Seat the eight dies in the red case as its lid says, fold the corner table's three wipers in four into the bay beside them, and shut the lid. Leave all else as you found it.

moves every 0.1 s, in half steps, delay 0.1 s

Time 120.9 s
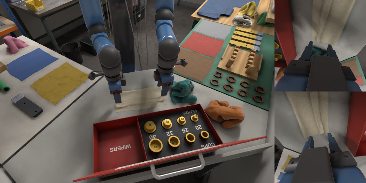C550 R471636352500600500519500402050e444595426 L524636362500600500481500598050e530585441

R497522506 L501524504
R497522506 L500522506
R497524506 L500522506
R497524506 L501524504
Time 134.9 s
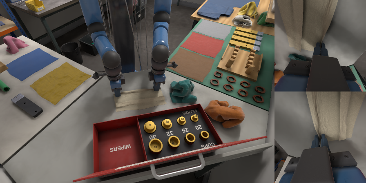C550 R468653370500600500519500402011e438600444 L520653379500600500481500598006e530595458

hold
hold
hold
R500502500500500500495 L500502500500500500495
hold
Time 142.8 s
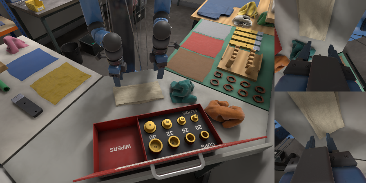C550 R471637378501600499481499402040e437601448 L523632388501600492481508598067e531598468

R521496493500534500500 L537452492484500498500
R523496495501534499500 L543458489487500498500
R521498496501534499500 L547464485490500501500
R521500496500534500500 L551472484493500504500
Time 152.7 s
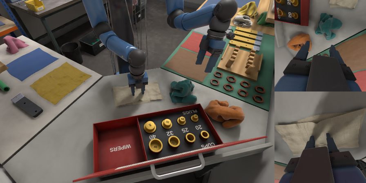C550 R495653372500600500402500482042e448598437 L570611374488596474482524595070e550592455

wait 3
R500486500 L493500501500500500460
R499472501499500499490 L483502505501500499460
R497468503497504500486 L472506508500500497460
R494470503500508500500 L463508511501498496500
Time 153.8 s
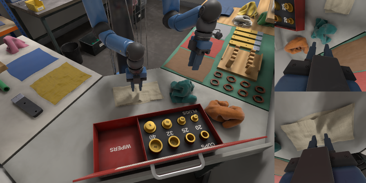C550 R493645373500600499400500494028e447598438 L558613377493597475483523596028e543595460

R477500505500534500500 L436514520503500494500
R479500507500534500500 L436514520503498494500
R477500508500534500500 L438516519503498494500
R476498507500534500500 L439516518503500494500
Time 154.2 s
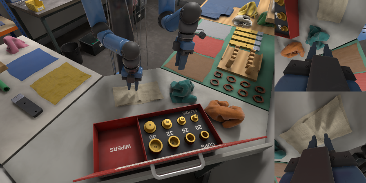C550 R488645374500600499402500519028e444599440 L544617382498597477482522596028e537597465

R477498505500534500500 L443520516504500496500
R477500505500534500500 L452526514506500497500
R477500505500536500500 L462530512507500499500
R480498505500534500500 L467532510508500500500
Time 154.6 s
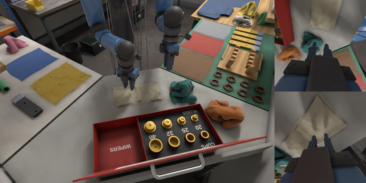C550 R483645375500600499410500544028e442600443 L531621386502598480483520597028e533598469

R480498505500534500500 L473536507510500502500
R477500505500534500500 L477538505510500502500
R477498505500534500500 L479540507510500502500
R479498507500534500500 L477540505510500502500
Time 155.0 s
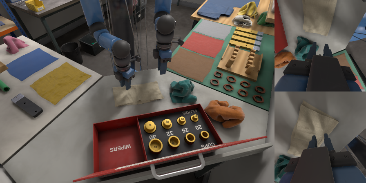C550 R478645377500600499425500566028e439601445 L525629387502599488482513598028e532599469

R477500508500534500500 L477538505511500503500
R476498507500534500500 L480538505511500503500
R477498505500534500500 L484536504508500500500
R477500505500534500500 L486534503506500500500
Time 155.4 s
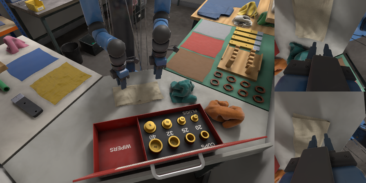C550 R473644378500600499445501584028e437601448 L521638389500600496482504598028e531598468

R477500505500534500500 L490528504504500501500
R480498505500532500500 L494522503
R483502505500528500500 L499520501
R486506505500522500500 L499520501
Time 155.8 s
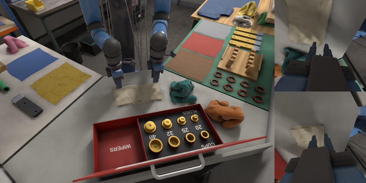C550 R468644379500600499469501595028e436601451 L518645389500600499482501598028e530598468

R489510503500516500500 L500520500
R493514501500510500500 L500520500
R496522501500506500500 L500516500
R499526501 L500514500
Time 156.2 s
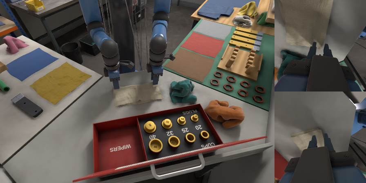C550 R466647380500600499481501598028e435602453 L518649389500600499482501598028e530598468

R500522500 L500510500
R500516500 L500506500
R500512500 L500506500
R500510500 L500506500
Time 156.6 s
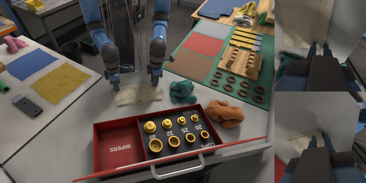C550 R465651380500600499483501598028e434602453 L518652389500600499482501598028e530598469

R500506500 L500504500
hold
hold
R500500500500500500493 L500500500503500500493
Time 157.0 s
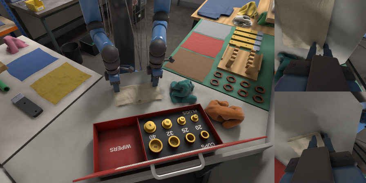C550 R465653380500600499483501598028e434602454 L518653389500600499482501598028e530598469

hold
L500500500500500500500
hold
hold
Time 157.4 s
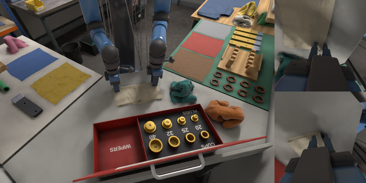C550 R465653380500600499483501598021e434602454 L518653389500600500482500598021e530598468

hold
R500502500500500500492 L500500500500500500492
hold
hold
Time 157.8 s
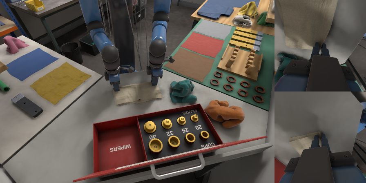C550 R465653380500600499483501598013e434602454 L518653389500600500482500598013e530598468

hold
R500500500501500501495 L500502500500500500495
hold
hold
hold
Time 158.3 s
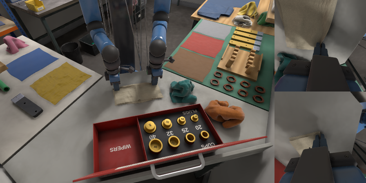C550 R465653380500600500483500598006e434602453 L518653389500600500482500598006e530598468

R500500500500500500495 L500500500500500500495
hold
hold
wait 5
R501490493499500499500 L503490494
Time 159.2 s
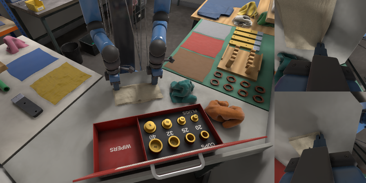C550 R465653380500600499483500598002e434602453 L518653389500600500482500598002e530598468

R502480484 L504480487497498500500
R502474482499498499500 L504474484494498500500
R504472482 L504472484493500499500
R504470482496498499500 L504470484493500499500
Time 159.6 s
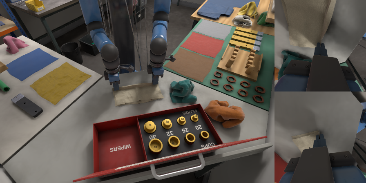C550 R466649377500600499482502598002e435602451 L519649387500600498481502598002e530598467

R504470482 L504470484496498499500
R507468482496498499500 L504468484496496499500
R507468482496498499500 L506468486496496499500
R507468482494496500500 L506468489496498499500
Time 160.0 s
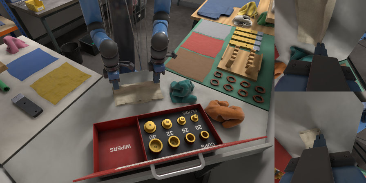C550 R467642373502600496481504598002e436601448 L520642384501600493480507598002e530597465

R509466480494496500500 L506466489496496499500
R509466480494496500500 L507466490496494499500
R507466482493494499500 L506464492494494500500
R510462479494490497500 L506462497496490501500
